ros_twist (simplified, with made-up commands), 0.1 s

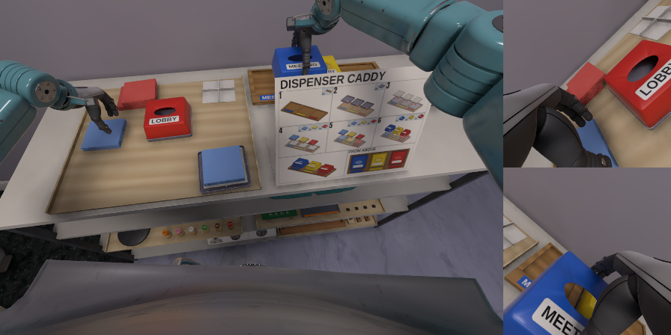R 710 -116 206, 0 0 -100, 99 12 0, 96, tips 15 -23 117, 21 115 119, 4 115 121. L 532 434 115, -3 -1 -100, -98 -18 3, 56, tips 15 -10 125, 21 -81 126, 4 -81 126. Base. Camera 122 2 566, 51 2 -86, 4 -100 0

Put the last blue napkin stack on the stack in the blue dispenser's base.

right_twist: {linear: {x: 0.000, y: 0.000, z: 0.000}, angular: {x: 0.00, y: 0.00, z: 0.00}}
right_gripper: {position: 0.096}
right_thumb: {thumb_x: 0.000, thumb_y: 0.000, thumb_z: 0.000}
right_index: {index_x: 0.000, index_y: 0.000, index_z: 0.000}
right_middle: {middle_x: 0.000, middle_y: 0.000, middle_z: 0.000}
left_twist: {linear: {x: 0.059, y: 0.233, z: -0.027}, angular: {x: 0.01, y: 0.01, z: -0.06}}
left_gripper: {position: 0.086}
left_thumb: {thumb_x: -0.001, thumb_y: 0.057, thumb_z: 0.001}
left_index: {index_x: 0.000, index_y: -0.049, index_z: 0.001}
left_middle: {middle_x: 0.000, middle_y: -0.055, middle_z: 0.001}
cmd_vel: {linear: {x: 0.000, y: 0.000}, angular: {z: 0.00}}
